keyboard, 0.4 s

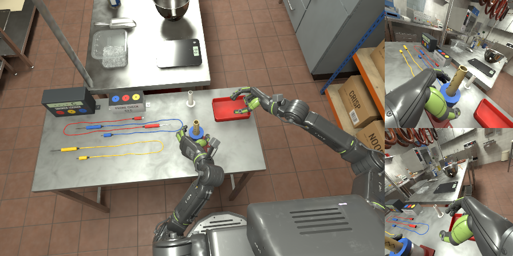R 155 810 497, -83 56 -7, -9 -1 100, 45, tips 15 17 124, 24 77 126, 6 77 125, -10 40 66, -22 39 59. L 4 857 397, 26 59 76, 94 1 -33, 75, tips 15 -4 124, 23 -94 125, 7 -94 125, -10 -40 61, -22 -41 55. Base. Camera 995, -1 90 44, 100 1 0

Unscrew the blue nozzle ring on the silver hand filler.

R> a1 s1 x1 L> a3 f2 w1 e34 x7 index 2 9 0 middle 0 2 0 ring 0 0 2 little 1 1 3
